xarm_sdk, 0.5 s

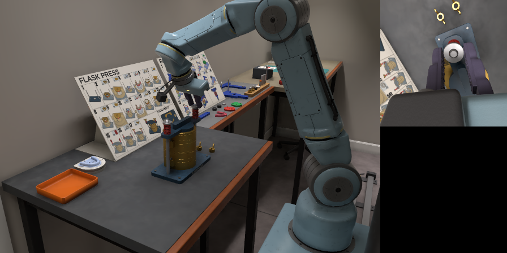R 502 -76 192, -8 -43 -90, -98 18 0, 24. Camera 4 786 483, 47 -81 -35, -86 -51 0
arm.set_servo_cartesian([502.4, -76.2, 191.8, 179.9, -25.9, -100.5])
arm.set_gripper_position(283)

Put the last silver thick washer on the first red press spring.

arm.set_servo_cartesian([502.3, -76.2, 186.6, 179.9, -25.9, -100.4])
arm.set_gripper_position(0)
